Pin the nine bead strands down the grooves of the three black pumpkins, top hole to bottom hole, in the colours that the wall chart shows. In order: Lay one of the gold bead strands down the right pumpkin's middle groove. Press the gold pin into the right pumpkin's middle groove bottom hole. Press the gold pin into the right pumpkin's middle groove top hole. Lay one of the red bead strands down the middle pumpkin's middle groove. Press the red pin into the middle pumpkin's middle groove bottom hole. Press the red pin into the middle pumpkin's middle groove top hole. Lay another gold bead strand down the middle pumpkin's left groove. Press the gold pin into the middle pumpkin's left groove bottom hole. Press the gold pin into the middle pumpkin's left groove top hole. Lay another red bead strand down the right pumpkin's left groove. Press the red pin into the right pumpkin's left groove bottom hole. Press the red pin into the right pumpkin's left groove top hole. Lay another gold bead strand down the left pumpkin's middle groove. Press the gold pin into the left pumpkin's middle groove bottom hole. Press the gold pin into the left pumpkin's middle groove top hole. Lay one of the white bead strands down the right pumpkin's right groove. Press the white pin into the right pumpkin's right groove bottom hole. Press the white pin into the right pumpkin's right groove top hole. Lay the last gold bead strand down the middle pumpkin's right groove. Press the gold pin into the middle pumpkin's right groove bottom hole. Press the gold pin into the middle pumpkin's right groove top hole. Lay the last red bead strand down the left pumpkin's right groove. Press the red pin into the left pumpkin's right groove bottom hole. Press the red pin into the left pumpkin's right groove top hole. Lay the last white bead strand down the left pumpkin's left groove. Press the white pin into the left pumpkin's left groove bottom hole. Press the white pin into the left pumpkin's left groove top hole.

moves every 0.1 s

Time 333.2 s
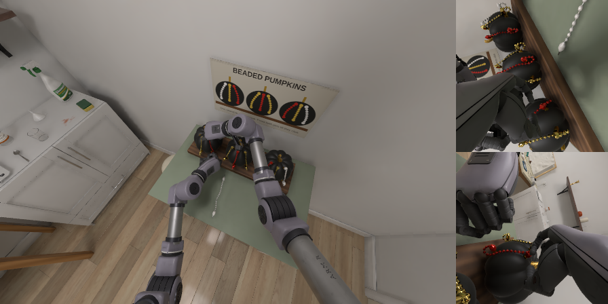C559 R481649360485585551401492485011t516528608i522565610m505544574r489540566l473537559e537621269 L477664339476540588403493477010t515472608i522435610m505457574r489460566l473462559e452652215 E500560

R503490492
R502485492
R502481494i500497497
R502483495i500495496
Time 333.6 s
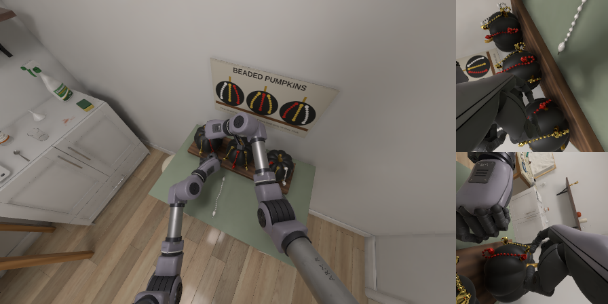C559 R483643357486585551401493485013t516528608i523570614m505544574r489540566l473537559e536623267 L477664339476540588403492477010t515472608i522435610m505457574r489460566l473462559e452652215 E500560

R501488497i500495496
R500493498
hold
hold
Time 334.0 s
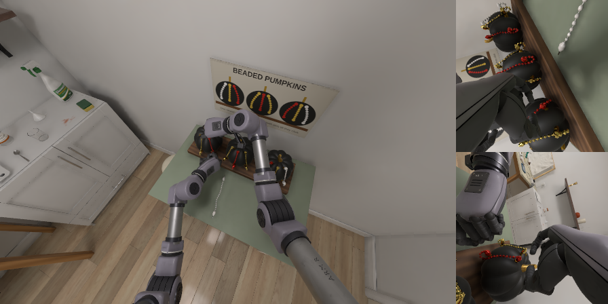C559 R483639356486585551401493485011t516528608i523565610m505544574r489540566l473537559e536623267 L477664339476540588403492477010t515472608i522435610m505457574r489460566l473462559e452652215 E500560

hold
B497503498
B488509494
B475518489
B465527484
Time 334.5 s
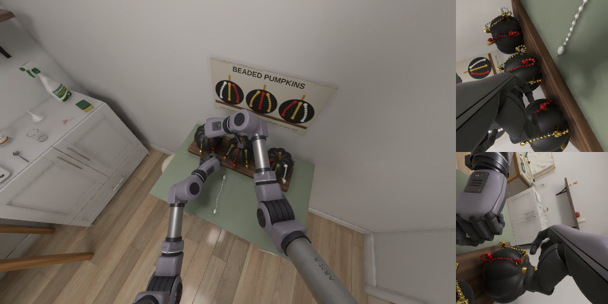C560 R484639355487585551401493486011t516528608i523565610m505544574r489540566l473537559e536623265 L479664338477540588403493478010t515472608i522435610m505457574r489460566l473462559e451653214 E500560

B458533481
B455535479
B454535478
B459532480
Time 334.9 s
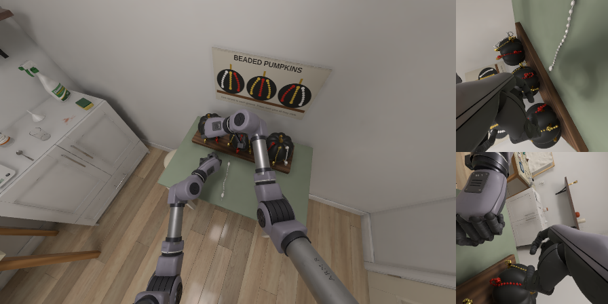C560 R483635353487585551401493486011t516528608i523565610m505544574r489540566l473537559e535619264 L477660336477540588403492478010t515472608i522435610m505457574r489460566l473462559e450648213 E500560

B467526484
B476519489
B488509494
hold
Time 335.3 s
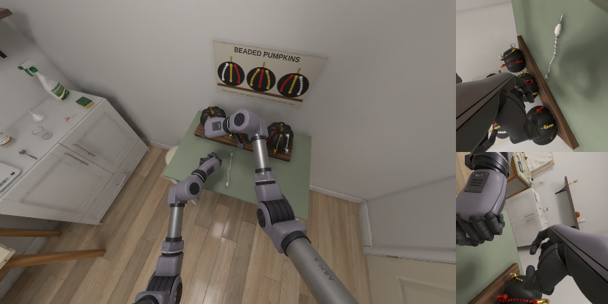C560 R484641355486585551401493486011t516528608i523565610m505544574r489540566l473537559e537625266 L478666338477541588403492478010t515472608i522435610m505457574r489460566l473462559e452654215 E500560

hold
hold
hold
hold
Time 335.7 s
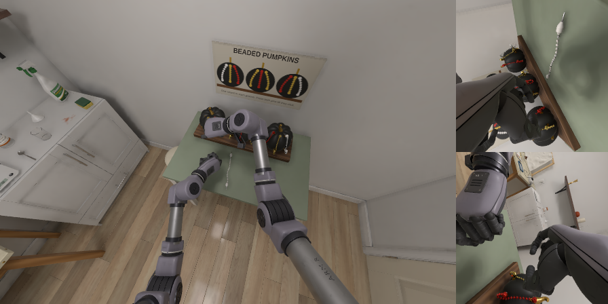C560 R484641354486585551401493485011t516528608i523565610m505544574r489540566l473537559e537625265 L479666337476540588403492477010t515472608i522435610m505457574r489460566l473462559e453654214 E500560

hold
R505500492498502500500 L500503504498500499500
R510501482495503501500 L500507508496500499500
R516502471491505501500 L501511513493501498500
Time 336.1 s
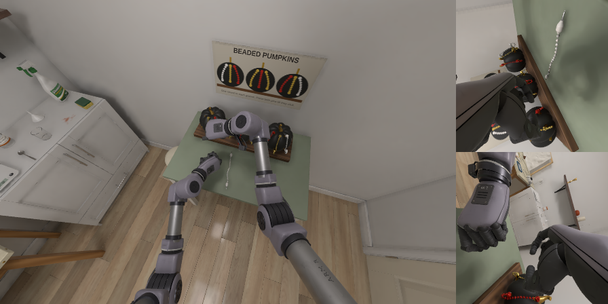C560 R486641350487587548401492488011t516528608i523565610m505544574r489540566l473537559e538628262 L479667339476543587403493477010t515472608i522435610m505457574r489460566l473462559e452654216 E500560

R520503463488507501500 L503513517491502497500
R520507460486509501500 L505512519490502497500
R519512460485509500500 L507511518490501496500
R517519463484509500500 L510509517491501496500
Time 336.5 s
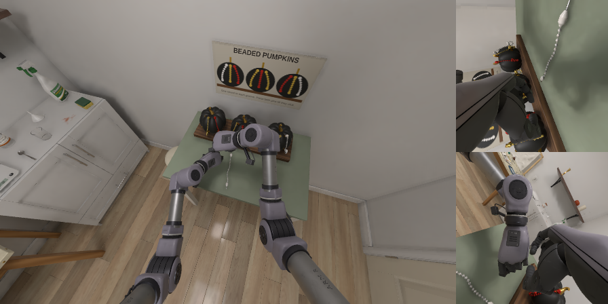C560 R495644333491594532401490502011t516528608i523565610m505544574r489540566l473537559e540637252 L481673346481556580402495481010t515472608i522435610m505457574r489460566l473462559e451651228 E500560

R513525470483508500500 L512508515492502496500
R509529476483507500500 L514507514494503496500
R506532480482507499500 L516507515495503495500
R504532484482507499500 L516508515496503495500
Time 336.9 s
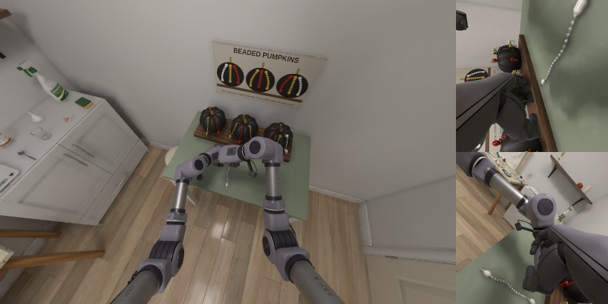C560 R500657320494599509402492516011t516528608i523565610m505544574r489540566l473537559e543642245 L487677353488565575401499485010t515472608i522435610m505457574r489460566l473462559e453647238 E500560

R502533486483507499500 L516509517496503495500
R500532489484506499500 L516509516496504495500
R499533491483506499500 L515509515497504495500
R499535493482506499500 L514509513497504495500
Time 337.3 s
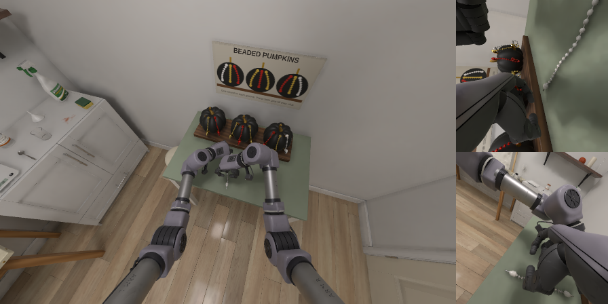C560 R500672314495598483404500527011t516528608i523565610m505544574r489540566l473537559e545643244 L495682360497570572401506490010t515472608i522435610m505457574r489460566l473462559e455641249 E500560

R499534495483505500500 L514508509497504496500
R499534496484505500500 L515507505498504496500
R498532498485505500500 L515507502498504495500
R497523500488504500500 L512506500498503496500
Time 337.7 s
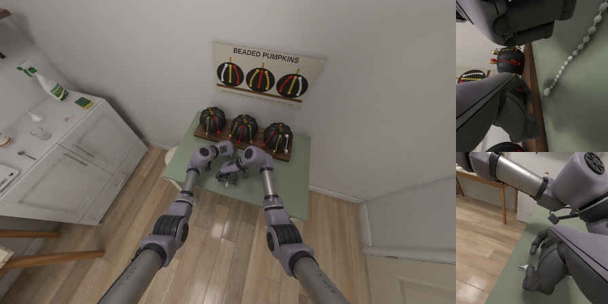C560 R499686311493591459406508534011t516528608i523565610m505544574r489540566l473537559e547640250 L501685362506572569401513495010t515472608i522435610m505457574r489460566l473462559e456636256 E500560

R497515501492503499500 L509505499499502498500
R499507501496502499500
R500502500499501500500
R500500500
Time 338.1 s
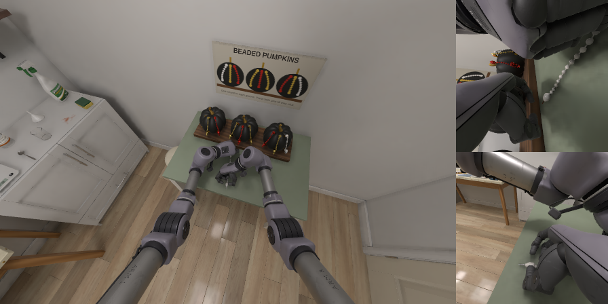C560 R499690311492587452407511536011t516528608i523565610m505544574r489540566l473537559e547638253 L504686362509573568401515497010t515472608i522435610m505457574r489460566l473462559e457635257 E500560

hold
hold
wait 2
R500500501 L500501501
hold
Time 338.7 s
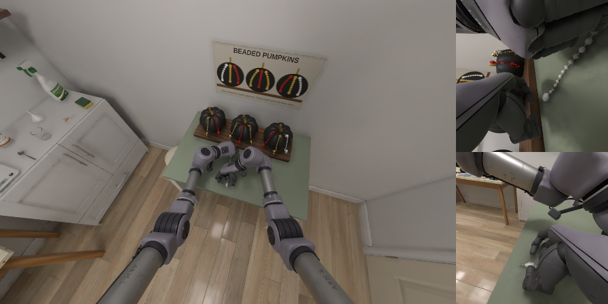C560 R499690311492587452407511536011t516528608i523565610m505544574r489540566l473537559e547638253 L504686362509573568401515497010t515472608i522435610m505457574r489460566l473462559e457635257 E500560

hold
hold
hold
R501500500
R502501500
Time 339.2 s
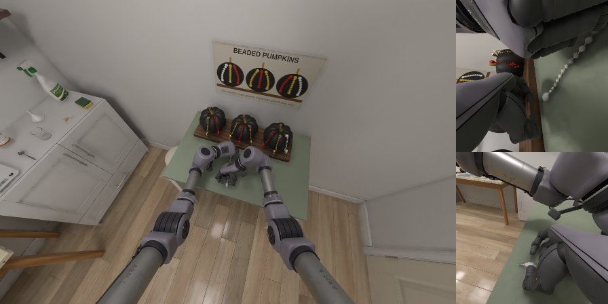C560 R499690312492587452407511536011t516528608i523565610m505544574r489540566l473537559e547638253 L504686362509573568401515497010t515472608i522435610m505457574r489460566l473462559e457635257 E500560

R502503500
R501505500
R500505500
R500505500
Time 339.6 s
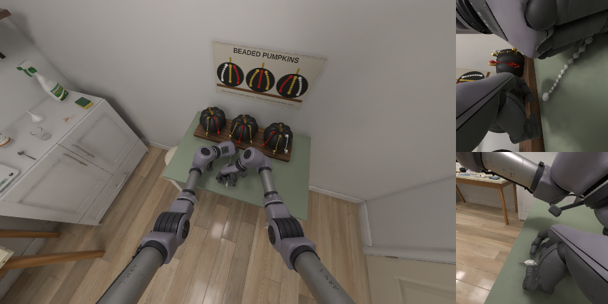C560 R499692312492587452407511536011t516528608i523565610m505544574r489540566l473537559e547638253 L504686362509573568401515497010t515472608i522435610m505457574r489460566l473462559e457635257 E500560

R500505500
R500505500
R500505500
R500506500
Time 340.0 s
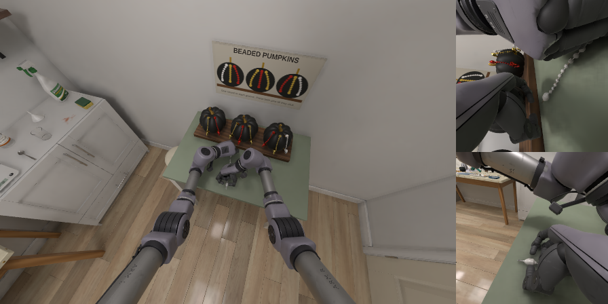C560 R499694312492588453407511536011t516528608i522564609m505544574r489540566l473537559e548638253 L504687362509573568401515497010t515472608i522435610m505457574r489460566l473462559e457635257 E500560

R501505499500500500500
R501505499l500501501
Ri500498500
Rt500504499i500495499m500500497r500500497l500501499
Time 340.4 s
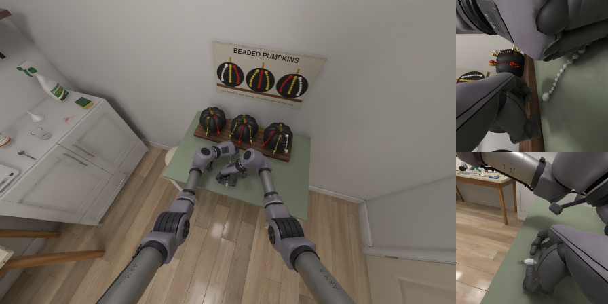C560 R499694312491588454407510536010t516528608i522564609m505544574r489540566l473537559e548638253 L504687362509573568401515497010t515472608i522435610m505457574r489460566l473462559e457635257 E500560

Rt500508497i499492497l500500497
Rt500506498i499494498m500500497r500500497
Rt500503500i500498500m500500497r500500497l500500498
Rt501506499i500495499m500500497l500500498
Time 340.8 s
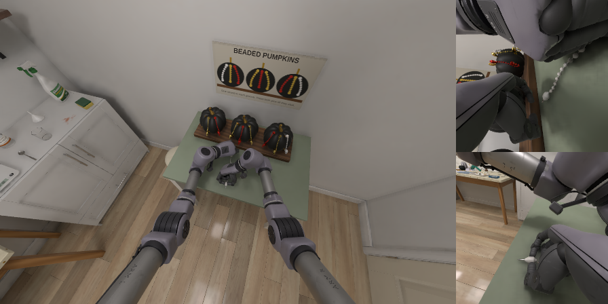C560 R499694312492588454407510536002t516534606i522558607m505544570r489540562l473537556e547638253 L504686362509573568401515497010t515472608i522435610m505457574r489460566l473462559e457635257 E500560

Rt501511496i499490496m500500497r500500497l500500498
Rt501511496i499489495m500500497r500500497l500500498
Rt501512495m500500497l500501498
R501502498i499489495m500500497r500501497l500501498
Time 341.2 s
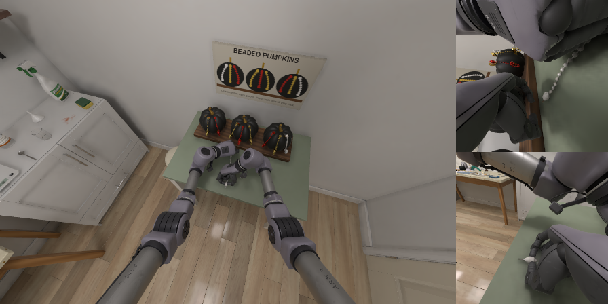C560 R499694312492588454407510536000t516535606i522556607m505544566r489540559l473538553e547638253 L504686362509573568401515497010t515472608i522435610m505457574r489460566l473462559e457635257 E500560

R501498499500500500500m500500497l500501498
R502494500501500501500t502512495m500501498 L499499500
R506489502503498502500t502512495i499490495m500501498r500501499l500501499 L496496502502498500500
R510486505506496503500t502507498i499494498l500501499 L492495504504495500500
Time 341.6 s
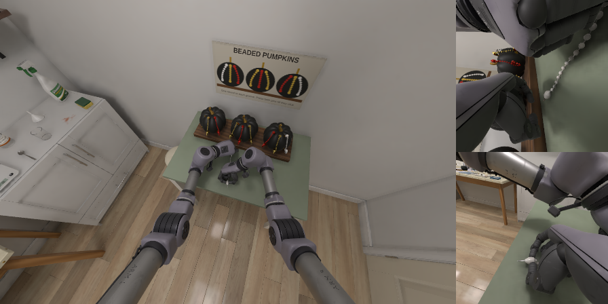C560 R501690313491590457406507534000t514535607i522556608m505545563r488542556l473539552e548638252 L502685363507571570401515495010t515472608i522435610m505457574r489460566l473462559e457635257 E500560

R514486507510494504500t502505498i500496498r500501499 L491495503506493501500
R515487506512492505500r500501499l500501499 L492496502508493501500
R514487506513491505500 L495498501508493500500
R511489505513490504500 L498500500508494500500
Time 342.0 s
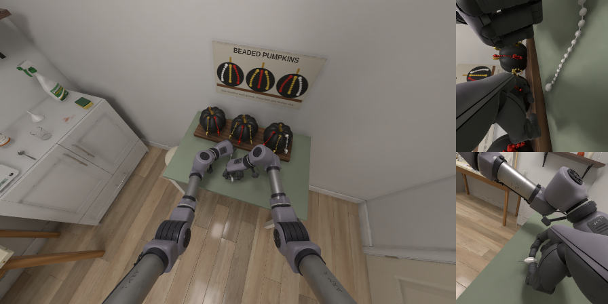C560 R507685317489596474403495522001t514535608i522556608m505545563r488543555l472540551e552640251 L499684364499564577402515487010t515472608i522435610m505457574r489460566l473462559e458639251 E500560

R506491503514490504500 L501500498507496500500
R503493502514491505500 L503502497505498499500
R501495502514492505500 L504502497503500499500
R501496502514492504500 L505502498501501500500
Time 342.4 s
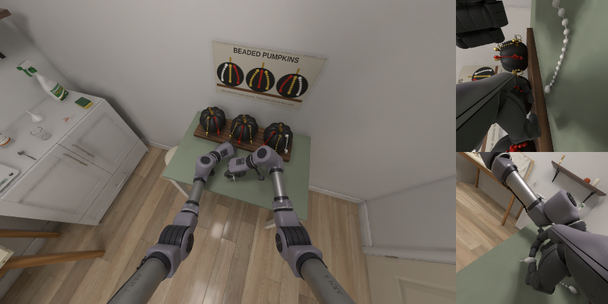C560 R508682318485598490401486509001t514535608i522556608m505545563r488543555l472540551e554642247 L500684363498559581403517485010t515472608i522435610m505457574r489460566l473462559e460641248 E500560

R501497502515492504500 L505501497500502500500
R501498502514492504500 L505500497499503500500
R500498501514492505500 L505500496497504500500
R500498502515492505500 L505500495495505500500
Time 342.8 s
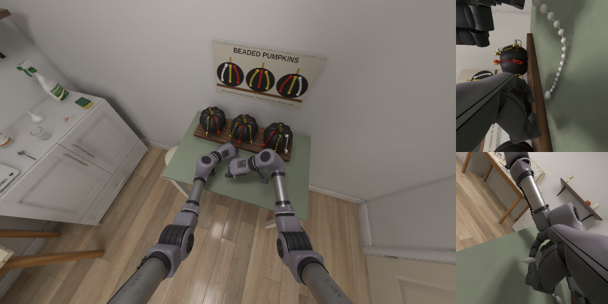C560 R508681320478597513403479490001t514535608i522556608m505545563r488543555l472540551e555645243 L503684362502561579402517490010t515472608i522435610m505457574r489460566l473462559e461641248 E500560

R500500501515493504500 L505503493494505500500
R499501501515494504500 L505505491492505500500
R499502501515494504500 L506507489491505501500
R499502502513495503500 L505508491492504501500
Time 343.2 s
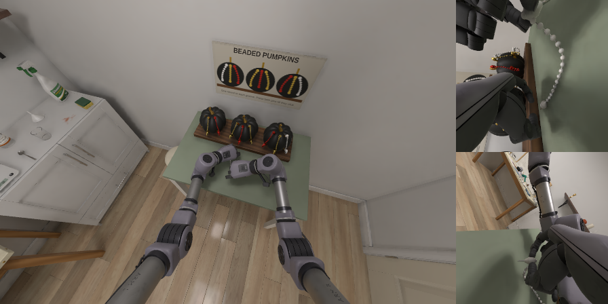C560 R507681321470590531406477476001t514535608i522556608m505545563r488543555l472540551e556647239 L505687357507570571401515495010t515472608i522435610m505457574r489460566l473462559e459640249 E500560

R499501501510496502500 L505507493494504500500
R499501501506497501500 L503504496496503499500
R500500501503499501500
L500500500499500500500
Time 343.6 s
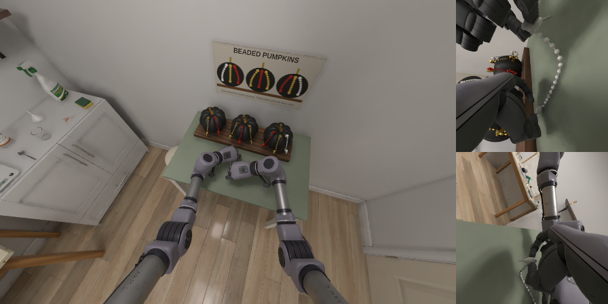C560 R507681322467587538407477471001t514535608i522556608m505545563r488543555l472540551e556648237 L506689355510573567401515498010t515472608i522435610m505457574r489460566l473462559e459639250 E500560

hold
hold
L500501500
L500504499501499501500
L501506499
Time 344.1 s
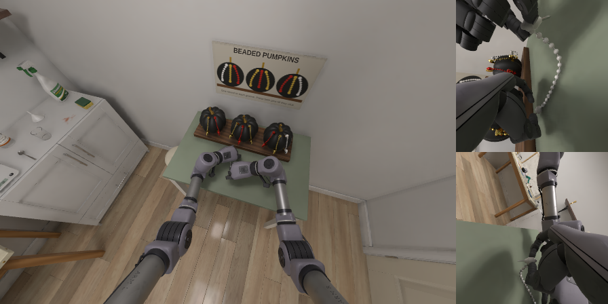C560 R507681322467587538407477471001t514535608i522556608m505545563r488543555l472540551e556648237 L506689355509573568401515497010t515472608i522435610m505457574r489460566l473462559e459640250 E500560

L501506499
L500505500
R499500500 L500505501
L500506500
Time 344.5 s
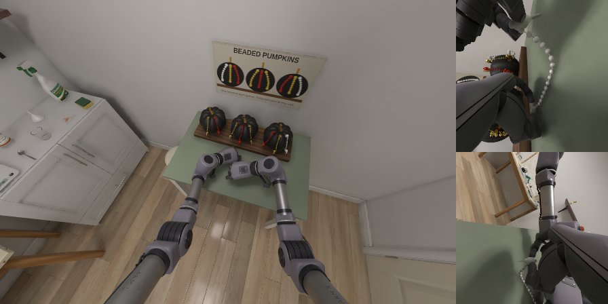C560 R507681322467587538407477471001t514535608i522556608m505545563r488543555l472540551e556648237 L507692355508573568401514497010t515472608i522435610m505457574r489460566l473462559e459639250 E500560

L500505500
L500505500
L499505499
Lt501500501
Lt501500500i500500501
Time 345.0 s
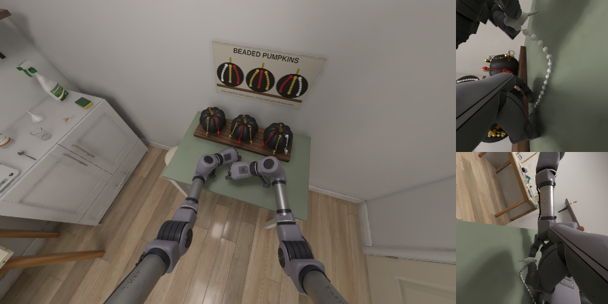C560 R507681322467587538407477471001t514535608i522556608m505545563r488543555l472540551e556648237 L507693355509573568401515497010t515471608i522436608m505457574r489460566l473462559e459639251 E500560

Lt501497499i500503499m500500498r500500498l500500499
Lt501494498i499506498m500500497r500500497l500500497
Lt502489496i499510496m500500497
Lt502488496i499511496m500500497r500500497
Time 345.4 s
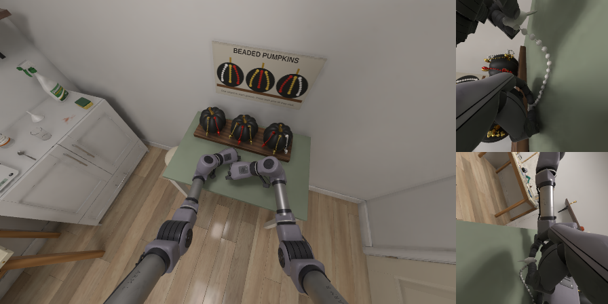C560 R507681322467587538407477471001t514535608i522556608m505545563r488543555l472540551e556648237 L507693355509573568401515497001t515465605i522442606m505457571r489460563l473462556e459639251 E500560

Li499509497m500500497r500500497l500500498
Lt501491497m500500497l500500498
L500500499t502490496i499509497m500500497r500500497l500500498
R500500500500499500500 L500495499t502489496i499510497m500500497l500499498
